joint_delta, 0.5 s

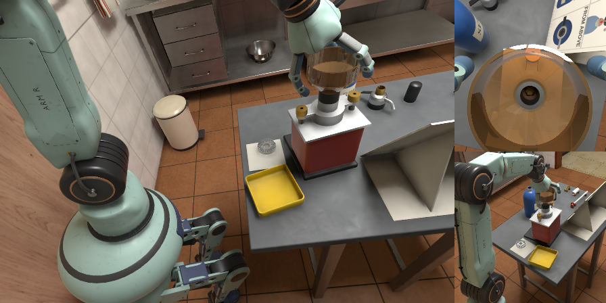R joints 12 -5 105 4 42 117, 487 -94 285, 45 -8 -89, -59 -77 -23, 118, tips 0 -67 147, 58 33 146, -58 33 146. Torso joints 143. Base. Camera 150 -438 583, 15 66 -73, 89 -41 -20

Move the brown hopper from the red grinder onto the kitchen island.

R500500500500500500482t500508500i491495500m509495500
